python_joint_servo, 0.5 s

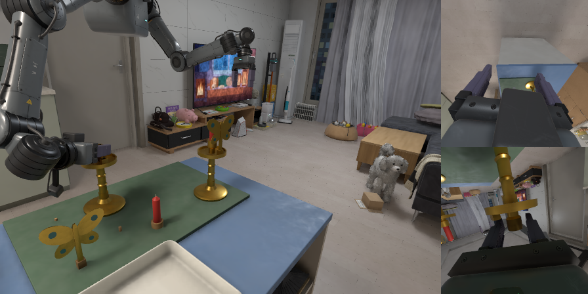R joints -30 67 -45 45 44 105 53, 77 -546 198, 15 95 -27, -99 16 0, 46. L joints 33 -13 -28 80 36 -115 36, 536 -19 332, -2 -17 -98, 61 -78 12, 94. Torso joints 723. Base. Camera 379 -1208 456, 6 94 -34, 100 -4 5
right.servo_j([-0.521, 1.170, -0.788, 0.789, 0.769, 1.827, 0.922])
right.gripper.move(0.046)
left.servo_j([0.578, -0.232, -0.495, 1.390, 0.626, -2.009, 0.623])
left.gripper.move(0.094)
torso.move(0.723)
base.move(0.000, 0.000, 0.000)

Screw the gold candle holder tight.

right.servo_j([-0.420, 1.396, -1.206, 1.034, 0.948, 1.434, 0.928])
left.servo_j([0.579, -0.232, -0.495, 1.391, 0.626, -2.010, 0.623])
